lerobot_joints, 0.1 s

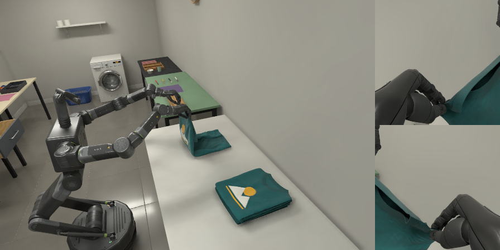R joints 99 18 -62 53 54 -49 20, 784 -106 1134, 50 15 -85, 82 24 52, 1, tips 13 36 125, 17 51 126, 5 52 126, -13 46 122, -28 50 110. L joints 101 20 -66 54 57 -47 20, 785 123 1136, 51 -14 -85, -82 23 -53, 0, tips 15 -37 125, 21 -51 126, 5 -53 126, -13 -46 122, -27 -49 110. Torso joints 225. Base. Camera 447 -1376 1817, 22 84 -50, 95 -29 -7
{"right_j1.pos": 99.2, "right_j2.pos": 17.9, "right_j3.pos": -62.1, "right_j4.pos": 53.2, "right_j5.pos": 54.0, "right_j6.pos": -48.6, "right_j7.pos": 19.8, "right_grip.pos": 1, "right_thumb_x.pos": 13.0, "right_thumb_y.pos": 36.1, "right_thumb_z.pos": 125.3, "right_index_x.pos": 16.8, "right_index_y.pos": 51.0, "right_index_z.pos": 125.5, "right_middle_x.pos": 4.7, "right_middle_y.pos": 52.2, "right_middle_z.pos": 126.4, "right_ring_x.pos": -12.6, "right_ring_y.pos": 46.4, "right_ring_z.pos": 122.0, "right_little_x.pos": -28.0, "right_little_y.pos": 49.5, "right_little_z.pos": 109.6, "left_j1.pos": 100.7, "left_j2.pos": 20.3, "left_j3.pos": -65.9, "left_j4.pos": 53.7, "left_j5.pos": 57.1, "left_j6.pos": -46.9, "left_j7.pos": 20.2, "left_grip.pos": 0, "left_thumb_x.pos": 15.4, "left_thumb_y.pos": -36.9, "left_thumb_z.pos": 125.2, "left_index_x.pos": 21.4, "left_index_y.pos": -51.5, "left_index_z.pos": 126.0, "left_middle_x.pos": 4.5, "left_middle_y.pos": -52.7, "left_middle_z.pos": 126.4, "left_ring_x.pos": -12.6, "left_ring_y.pos": -46.4, "left_ring_z.pos": 122.0, "left_little_x.pos": -27.2, "left_little_y.pos": -49.1, "left_little_z.pos": 109.6, "t1.pos": 225.0, "forward.pos": 0.0, "left.pos": 0.0, "turn_left.pos": 0.0}

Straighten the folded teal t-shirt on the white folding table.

{"right_j1.pos": 101.5, "right_j2.pos": 14.2, "right_j3.pos": -61.2, "right_j4.pos": 44.7, "right_j5.pos": 56.5, "right_j6.pos": -47.1, "right_j7.pos": 14.4, "right_grip.pos": 0, "right_thumb_x.pos": 17.0, "right_thumb_y.pos": 61.9, "right_thumb_z.pos": 115.6, "right_index_x.pos": 19.1, "right_index_y.pos": 35.8, "right_index_z.pos": 119.5, "right_middle_x.pos": 4.9, "right_middle_y.pos": 44.5, "right_middle_z.pos": 122.5, "right_ring_x.pos": -12.6, "right_ring_y.pos": 47.2, "right_ring_z.pos": 122.0, "right_little_x.pos": -27.9, "right_little_y.pos": 49.5, "right_little_z.pos": 109.6, "left_j1.pos": 102.8, "left_j2.pos": 16.6, "left_j3.pos": -64.9, "left_j4.pos": 45.7, "left_j5.pos": 59.7, "left_j6.pos": -45.7, "left_j7.pos": 14.9, "left_grip.pos": 0, "left_thumb_x.pos": 17.8, "left_thumb_y.pos": -60.8, "left_thumb_z.pos": 115.4, "left_index_x.pos": 19.8, "left_index_y.pos": -38.3, "left_index_z.pos": 120.9, "left_middle_x.pos": 4.6, "left_middle_y.pos": -45.1, "left_middle_z.pos": 122.6, "left_ring_x.pos": -12.6, "left_ring_y.pos": -46.4, "left_ring_z.pos": 122.0, "left_little_x.pos": -27.1, "left_little_y.pos": -49.1, "left_little_z.pos": 109.6, "t1.pos": 225.0, "forward.pos": -0.1, "left.pos": 0.0, "turn_left.pos": 0.0}
